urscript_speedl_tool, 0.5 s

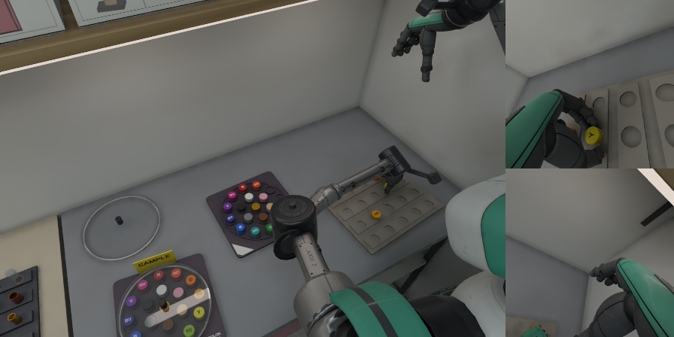R 355 397 689, 0 100 0, -24 0 97, 96, tips 15 -12 123, 21 106 124, 4 106 125, -13 107 122, -28 104 102. L 403 792 649, -1 100 0, -51 0 -86, 29, tips 15 -24 124, 24 -69 125, 6 -69 125, -10 -40 66, -22 -39 59. Base. Camera 821, -2 73 68, 100 3 0

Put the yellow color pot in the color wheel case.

speedl(in_tool([0.000, 0.000, 0.000, 0.00, 0.00, 0.00]), a=5) # right
rq_move(0) # right
set_thumb([0.000, 0.000, 0.000]) # right
set_index([0.000, 0.000, 0.000]) # right
set_middle([0.000, 0.000, 0.000]) # right
set_ring([0.000, 0.000, 0.000]) # right
set_little([0.000, 0.000, 0.000]) # right
speedl(in_tool([0.000, -0.001, 0.003, 0.00, 0.00, 0.00]), a=5) # left
rq_move(239) # left
set_thumb([0.002, -0.011, -0.002]) # left
set_index([-0.002, 0.005, 0.000]) # left
set_middle([0.000, 0.004, -0.001]) # left
set_ring([0.000, 0.000, 0.000]) # left
set_little([0.000, 0.000, 0.000]) # left
set_base([0.000, 0.000, 0.000])
